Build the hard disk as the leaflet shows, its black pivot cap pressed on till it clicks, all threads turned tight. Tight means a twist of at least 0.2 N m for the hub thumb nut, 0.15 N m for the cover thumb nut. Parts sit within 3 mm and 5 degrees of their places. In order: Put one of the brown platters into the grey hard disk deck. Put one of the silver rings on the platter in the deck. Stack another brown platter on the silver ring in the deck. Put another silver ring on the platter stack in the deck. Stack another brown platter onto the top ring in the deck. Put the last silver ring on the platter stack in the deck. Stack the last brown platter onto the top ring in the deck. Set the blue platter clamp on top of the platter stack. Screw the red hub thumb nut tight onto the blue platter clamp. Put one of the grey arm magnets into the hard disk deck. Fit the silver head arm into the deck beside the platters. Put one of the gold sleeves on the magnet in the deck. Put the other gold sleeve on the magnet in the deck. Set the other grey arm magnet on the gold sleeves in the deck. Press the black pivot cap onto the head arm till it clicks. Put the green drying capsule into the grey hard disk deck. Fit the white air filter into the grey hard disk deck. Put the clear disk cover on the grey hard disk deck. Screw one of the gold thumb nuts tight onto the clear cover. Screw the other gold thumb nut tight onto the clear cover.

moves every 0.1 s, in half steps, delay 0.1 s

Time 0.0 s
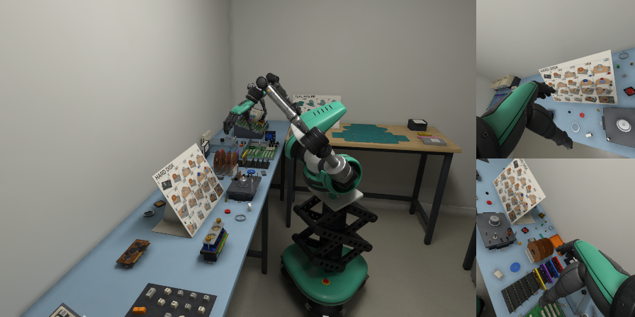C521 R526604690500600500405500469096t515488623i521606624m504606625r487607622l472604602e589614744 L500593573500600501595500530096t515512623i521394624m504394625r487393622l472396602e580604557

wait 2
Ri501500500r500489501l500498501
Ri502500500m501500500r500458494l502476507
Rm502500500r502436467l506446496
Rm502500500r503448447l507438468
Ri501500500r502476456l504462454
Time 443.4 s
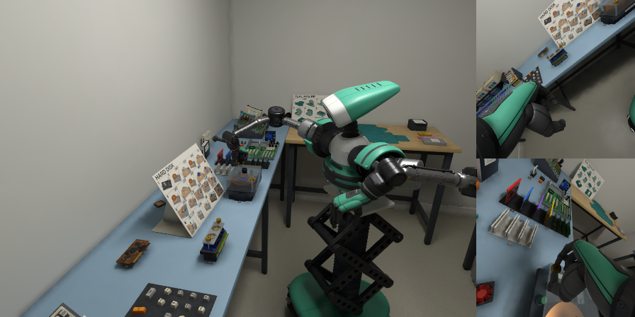C521 R497664636500600500548500588008t517531606i518562609m506545563r490542556l478542551e552603663 L578634446500600500597500475021t515478625i515428626m507457574r490460566l479461560e680605453

R498500499500498500500t499500500i500500501r500499500
R500500500500468500500t500499500i500501500r500499500
R499500502500424500500t500498500i500501500
R499500502500394500500t500497499i500502499e549506547
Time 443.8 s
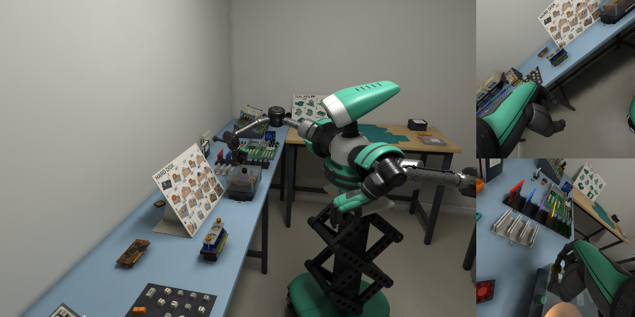C521 R497664636500600500540500592009t517530607i518564609m506545563r490542556l478542551e552603664 L578634446500600501597500475021t515478625i515428626m507457574r490460566l479461560e680605453

R500500500500384500500t500496500i500503499
R502498499500382500500t499495500i499506499m500499505r500499504l500499501
R500498500500382500500t500497500i500504498m500498507l501498505
R500498500500384500500t500499500i500502499m500498508r500499507l500499504
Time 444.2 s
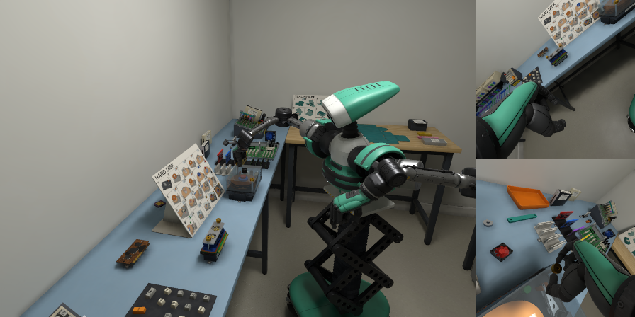C521 R497664636500600499460501592016t517526606i517568609m506545564r490541557l478542551e565608676 L578634446500600501597500474021t515478625i515428626m507457574r490460566l479461560e680605453

R499500502500384500500i500499500m500500506l500499503
R499500504500384500500m500500504r500499503l501498503
R499500504499386502500r500500502l501498503e574546517
R499500502499390502500r500500502
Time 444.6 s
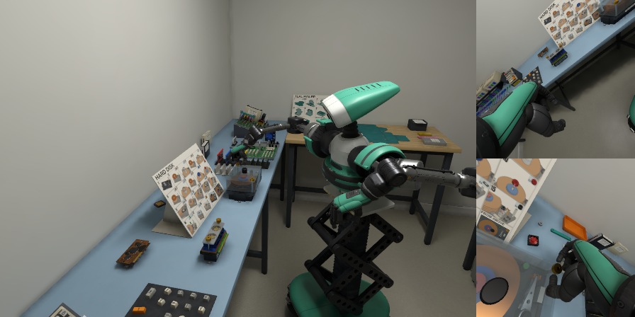C521 R497664636501600500404501529017t517525606i517569608m506543573r490540563l478539556e585623685 L578634446500600501597500475021t515478625i515428626m507457574r490460566l479461560e680605453

R498500501500396500500m500500501l500500502
R498500501498398499500r500500502
R498502501498396499500r500500501l500501501
R498500501498394499500l500501501
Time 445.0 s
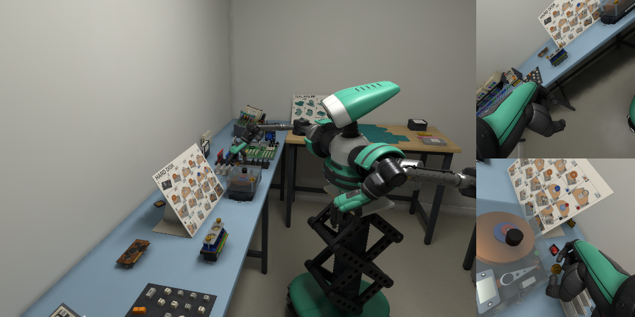C521 R497664636500600502412501452016t517525606i517569608m506543574r490540566l479538559e591626686 L578634446500600501597500475021t515478625i515428626m507457574r490460566l479461560e680605453

R498500499499390498500
R499500498499384498500
R499500498498382499500
R499500498498382499500e402450451
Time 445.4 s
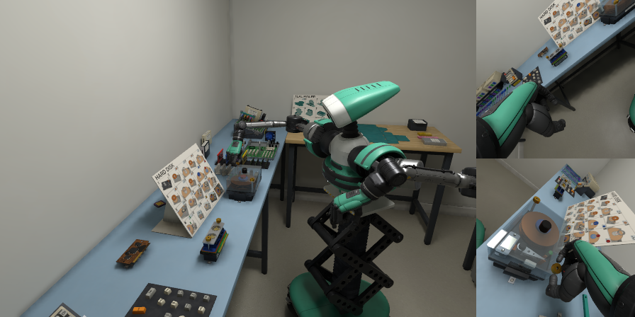C521 R496664636500600501475501403016t517525606i517569608m506543574r490540566l479539560e579618683 L578634446500600500597500475021t515478625i515428626m507457574r490460566l479461560e680605453

R501500498500382500500
R501498498500390500500e414466438
R502500499501430498500
R500500500502474499500
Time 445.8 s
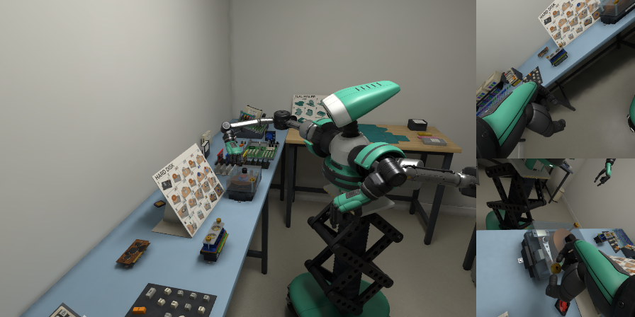C521 R496664636499600499556500417016t517525606i517569608m506543574r490540566l479539560e560610672 L578634446500600500597500475021t515478625i515428626m507457574r490460566l479461560e680605453

hold
hold
R502500501500500500500
hold
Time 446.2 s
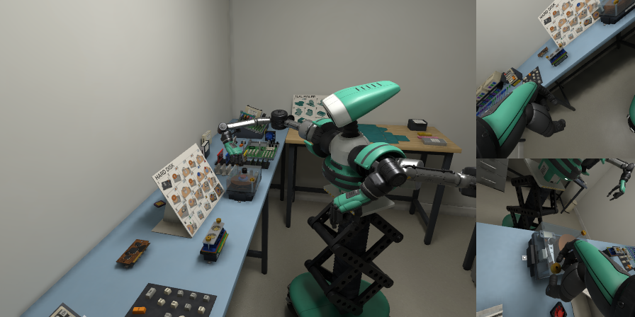C521 R496664636500600500565500424016t517525606i517569608m506543574r490540566l479539560e557609669 L578634446500600500597500475021t515478625i515428626m507457574r490460566l479461560e680605453

Rt501505500i501495500
hold
Rt500504500i500495500
Rt500501500i501495500
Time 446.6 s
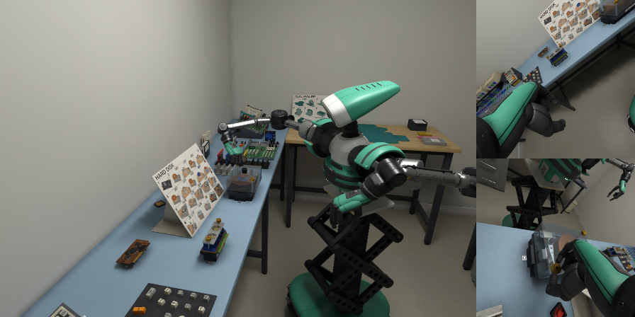C521 R496664636500600500565500424011t518528607i518565608m506543574r490540566l479539560e557609670 L578634446500600501597500475021t515478625i515428626m507457574r490460566l479461560e680605453

Rt499497500i500495500
Rt500498499i500499499
Rt500502499i500498498m500500499r500500499l500500499
Rt501505498i501495497m500500497r500500497l501500497
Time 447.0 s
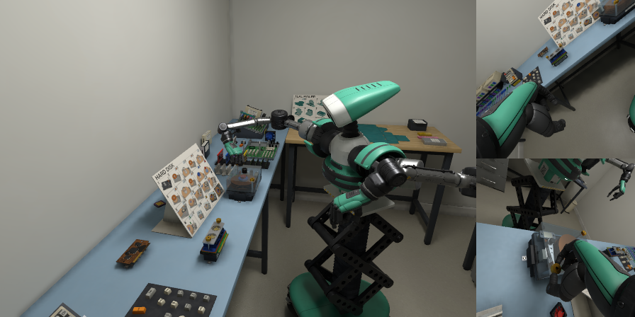C521 R496664635500600500565500424011t517527606i518562608m506543574r490540566l479539560e557609670 L578634445500600501597500475021t515478625i515428626m507457574r490460566l479461560e680605453

Rt500507498i501494497
Rt500505498i501494497m500500497r500500497
R499498502500526500500t500506498i501492497m500500497r500500497l501500498
R499500502502572501500m500500497r500500497l500500498
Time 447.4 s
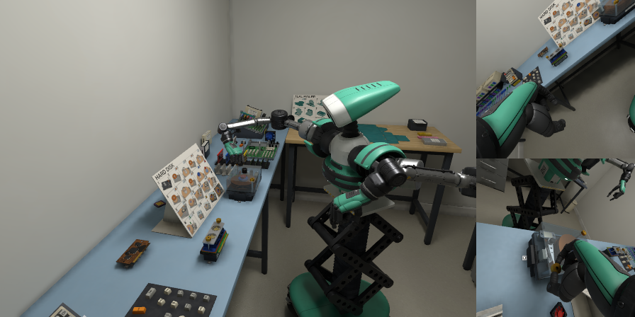C521 R496664636500600500563500423008t517530606i518562608m506543571r490540563l479539557e557609670 L578634446500600501597500475021t515478625i515428626m507457574r490460566l479461560e680605453

R499500502500604500500m500500497r500500497l500500498
R499500502500616500500m500500497r500500497l500500498
R501500502499618502500
R501500502499618502500m500500497r500501498l500501498e597554539
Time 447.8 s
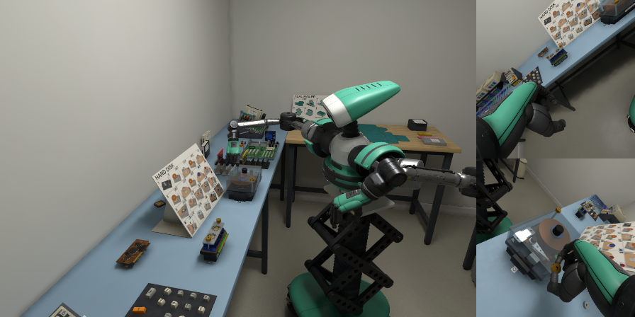C521 R496664636501600501493501400007t517530606i518562608m507543567r491540559l479539554e571615680 L578634446500600501597500475021t515478625i515428626m507457574r490460566l479461560e680605453

R501498502499616502500
R502498501499612502500e568542516
R502498501499608502500m500501498r499501498l500501499
R502498499499604502500
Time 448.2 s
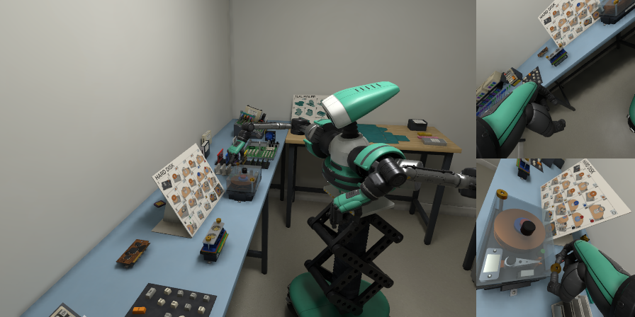C521 R496664637501600501421501438007t517531606i518562608m507543564r491541558l479540552e589624686 L578634446500600501597500475021t515478625i515428626m507457574r490460566l479461560e680606453

R502498499500602500500e501502498
R502498499500606500500m500501499r500502499l500501499
R502498499502610501500
R502500499502614501500
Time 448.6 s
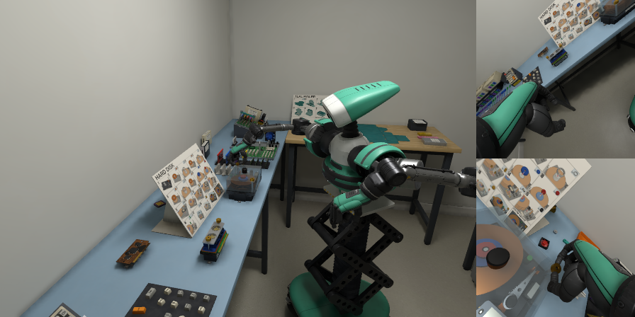C521 R497664637501600499401501511008t517531606i518562609m507545563r490542556l478542551e590625686 L578634446500600500597500475021t515478625i515428626m507457574r490460566l479461560e680605453

R501500496502618499500
R501498496502618499500
R501498498502618499500
R501500498502618499500e406454437 Le500502500
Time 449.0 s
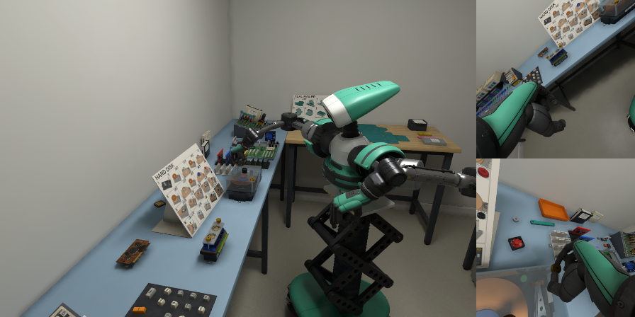C521 R497664637500600499444501583008t517531606i518562609m507545562r490543556l478542551e573615680 L578634446500600500597500474021t515478625i515428626m507457574r490460566l479461560e680605453

R501500498501618498500
R501500498501618498500e430460434 Le502502501
R499500496501614496500e444456436
R499498498501576496500e469464458
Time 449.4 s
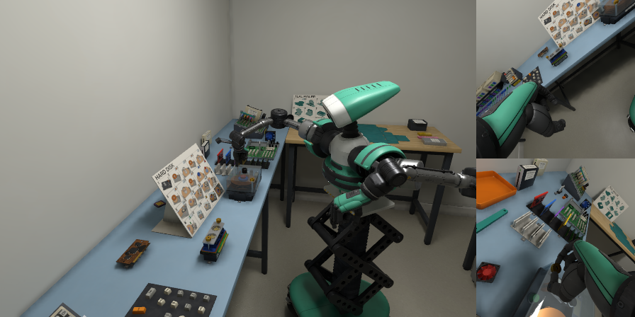C521 R497664636499600499526501596008t517531606i518562608m507545562r490543556l478542551e556607668 L578634446500600500597500475021t515478625i515428626m507457574r490460566l479461560e680605453

R499498498501530498500
hold
hold
R500498500501498498500t501504498i501493496
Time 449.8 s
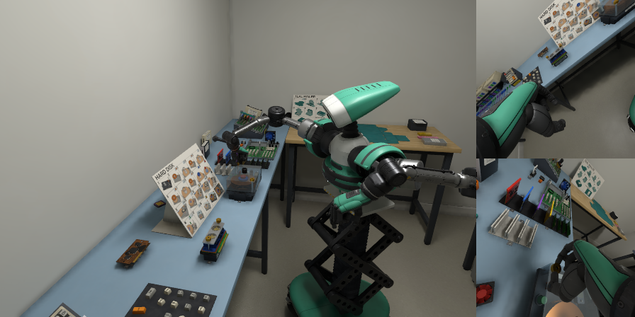C521 R497664636500600500548501588008t517531606i518562609m507545562r490543556l478542551e552603662 L578634446500600500597500475021t515478625i515428626m507457574r490460566l479461560e680605453

R500500500501490498500t500501499i500497499
R500500500500450500500t500499500i500501500
R499498502500408500500i500501500
R499498502500388500500t500498500i500502500e553516553
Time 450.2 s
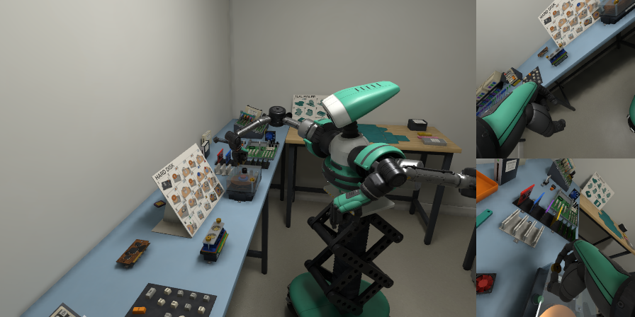C521 R497664636500600500525500597009t517530606i517564609m507545562r490543556l478542551e553603664 L578634445500600501597500475021t515478625i515428626m507457574r490460566l479461560e680605453

R500500500500384500500t500497500i500502499
R500500500500384500500t499494501i499505500m500500501r500500501l500500501
R500500500500382500500t499496500i499504499m500499505r500498504l500498504
R499500502500382500500t500498500m500498507r500499503l500499503
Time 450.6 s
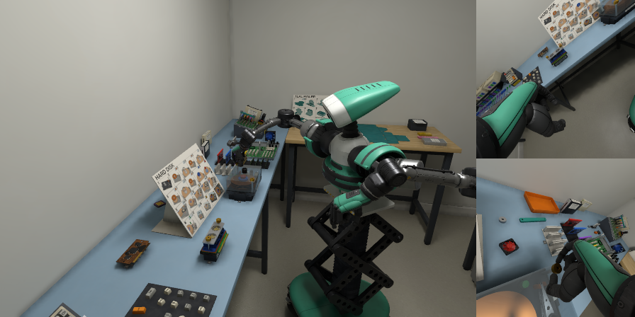C521 R497664636501600500443501582016t517526607i517567608m507545563r490543556l478542551e567609677 L578634446500600501597500474021t515478625i515428626m507457574r490460566l479461560e680605453

R499498502499384502500m500498507r500498506l501498505
R499498502499386502500m500500506r500499505l500500503
R499500502499388502500m500500505r500500504l500500503
R499500504498392499500r500500502l500500502
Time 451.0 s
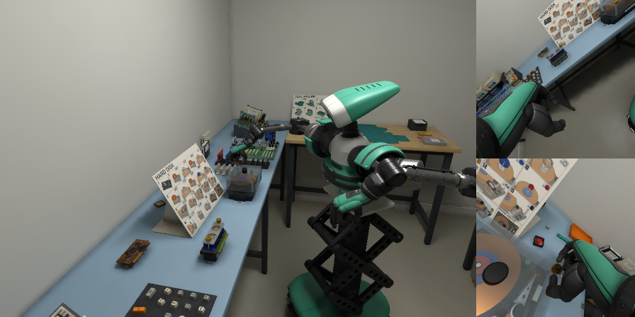C521 R497664636501600501401501510016t517525607i517569608m507543571r490540563l478540557e586624685 L578634446500600501597500474021t515478625i515428626m507457574r490460566l479461560e680605453

R497500503498396499500r500500502
R498500501498396499500
R498502499498396499500r500500502l501500501
R498500499498392499500
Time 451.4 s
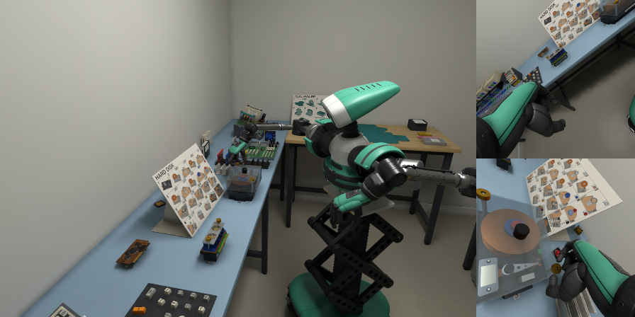C521 R496664637500600502422501437016t517525607i517569608m506543574r490540565l478540558e591626686 L578634446500600501597500475021t515478625i515428626m507457574r490460566l479461560e680605453

R498500499498388499500
R499500498498384499500l500499501
R499500498499382498500
R499498498501382498500
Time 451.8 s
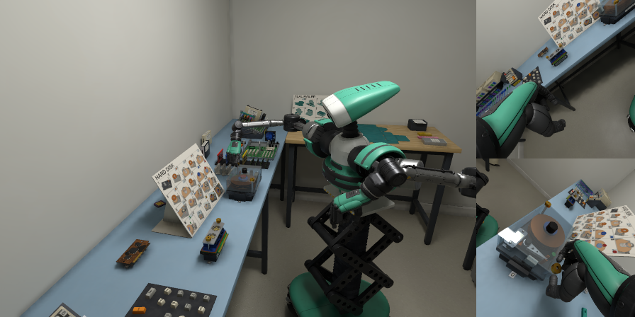C521 R496664636500600501494501400016t517525607i517569608m506543574r490540566l479539559e577617682 L578634446500600500597500475021t515478625i515428626m507457574r490460566l479461560e680605453

R501498498500382500500e406462437
R501500496500404500500
R501500498501448498500
hold
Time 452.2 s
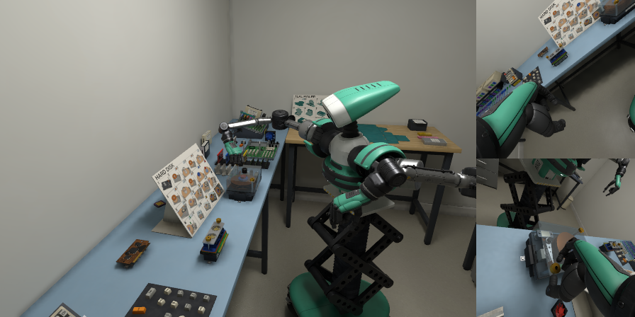C521 R496664635499600499563500423016t517525607i517569608m506543574r490540566l478539560e559610671 L578634445500600500597500475021t515478625i515428626m507457574r490460566l479461560e680605453

hold
hold
hold
Rt500502500i500498500
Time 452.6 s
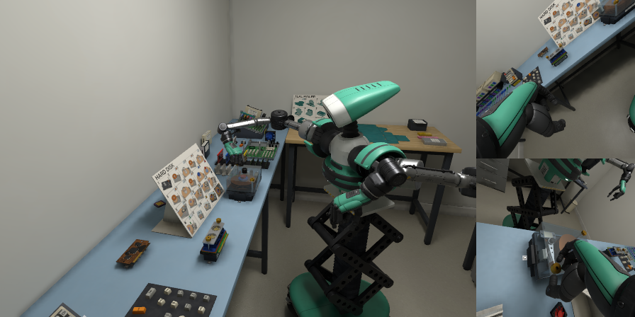C521 R496664636500600500565500424016t517525607i517569608m506543574r490540566l478539560e557609669 L578634446500600500597500475021t515478625i515428626m507457574r490460566l479461560e680605453

Rt501505500i501495500
hold
Ri501495500
Rt500502500i500495500
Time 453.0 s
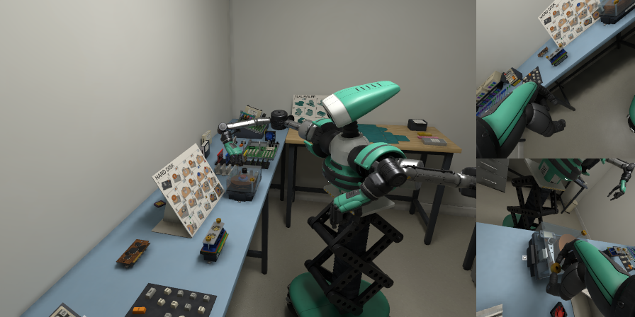C521 R496664636500600500565500424010t517529607i518565608m506543574r490540566l478539560e557609669 L578634446500600501597500475021t515478625i515428626m507457574r490460566l479461560e680605453

Rt499497500i500495500
Rt500499499i500499499
Rt501503498i501497498m500500498r500500497l501501498
R499500502500506500500t501506497i501495496m500500497
R499500502500544500500m500500497r500500497l501500497
R499498502499588502500t500506498i501492497m500500497r500500497l500500498
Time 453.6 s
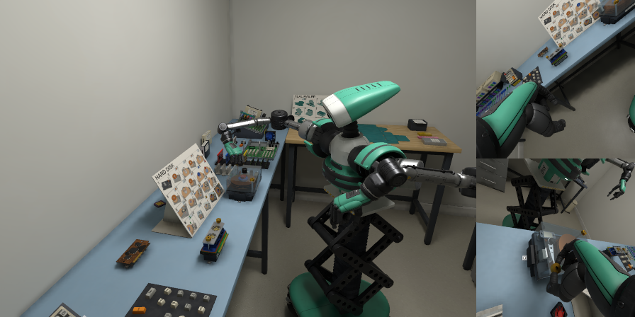C521 R496664636500600500564500423008t518530606i518562607m507543572r490541564l479540558e557609670 L578634446500600501597500475021t515478625i515428626m507457574r490460566l479461560e680605453

R501498502499612502500m500500497r500500497l500500498
R501498502499618502500m500500497r500500497l500500498
R501498502500618500500m500500497r500500497l501501498
R501498502498618501500e592552533
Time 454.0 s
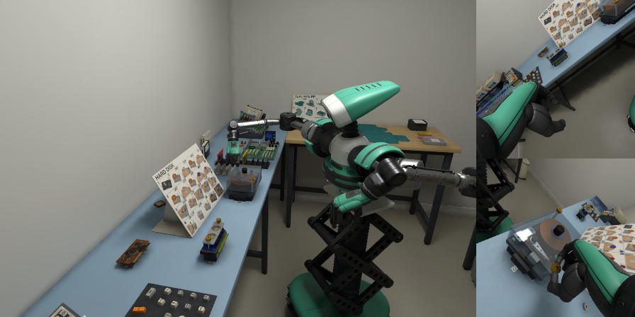C521 R496664636500600501496501400007t517530606i518562608m507543568r490540561l479540556e574616681 L578634446500600501597500475021t515478625i515428626m507457574r490460566l479461560e680605453

R502498501499614502500m500500497r500501497l500501498
R502498501499610502500e559540511
R502498499499606502500
R502498499499604502500m500501498r499501498l500501498
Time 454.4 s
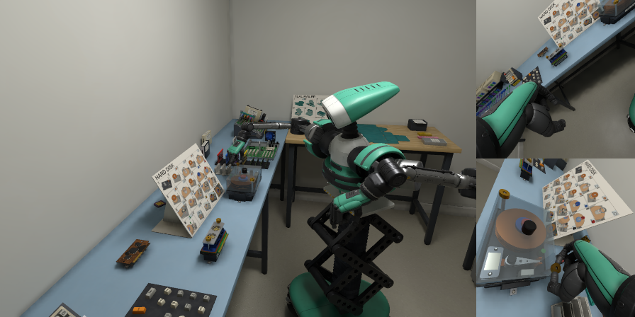C521 R496664637501600501423501437007t517531606i518562608m507543565r490541558l479541553e590625686 L578634446500600501597500475021t515478625i515428626m507457574r490460566l479461560e680606453

R502498499500604500500
R503498497500608500500
R501498496502612501500
R501498496502616501500
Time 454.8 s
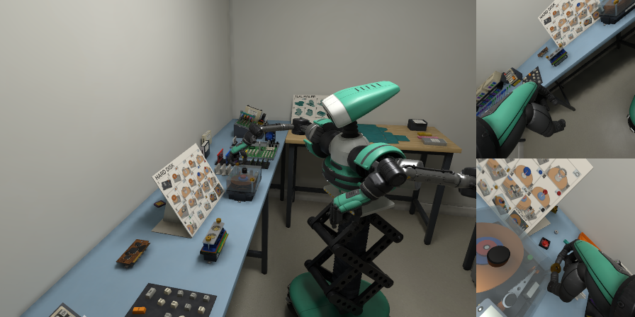C521 R497664637501600499400501509008t517531606i518562608m507544563r490542556l478542551e589624686 L578634446500600500597500474021t515478625i515428626m507457574r490460566l479461560e680605453

R501498496502618501500
R501498496502618499500e395446451
R501498498502618499500
R501498498502618499500e409456434 Le499496502
